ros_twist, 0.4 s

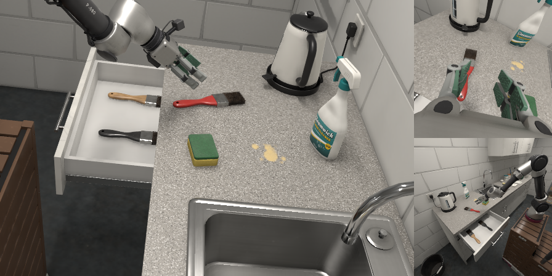R 807 292 435, 75 18 -64, 24 -97 1, 60. Camera 734 -918 1186, 9 78 -62, 99 0 14

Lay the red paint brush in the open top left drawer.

twist: {linear: {x: 0.074, y: 0.112, z: -0.156}, angular: {x: 0.00, y: -0.01, z: 0.19}}
gripper: {position: 0.060}
